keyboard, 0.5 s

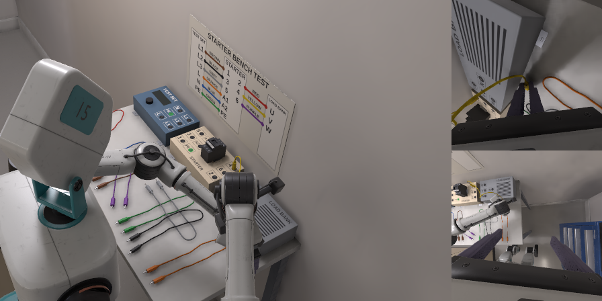R 115 904 669, 10 96 26, 39 20 -90, 128. L 126 1285 1014, -4 80 59, -36 54 -76, 11. Base. Camera 1309, 7 68 73, 100 -10 0

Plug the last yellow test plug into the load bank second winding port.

L> a5 r25 s5 k1 l2 x11
